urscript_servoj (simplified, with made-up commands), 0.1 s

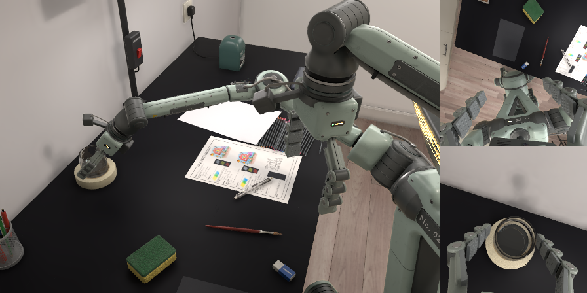R joints 113 48 -122 57 -94 53 -141, 789 -535 49, 57 -29 -77, -45 -89 0, 97. L joints 158 4 -116 68 -22 105 -124, 406 -41 349, 0 0 -100, 0 -100 0, 116. Torso joints 148. Camera 643 355 764, -19 -76 -62, -97 24 1
right: servoj([1.9681, 0.8427, -2.1321, 0.9886, -1.6319, 0.9261, -2.4557])
right: rq_move(42)
left: servoj([2.7608, 0.0730, -2.0320, 1.1790, -0.3843, 1.8297, -2.1704])
left: rq_move(0)
set_torso([0.148])

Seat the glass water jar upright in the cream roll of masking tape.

right: servoj([1.9735, 0.8457, -2.1324, 0.9947, -1.6339, 0.9296, -2.4537])
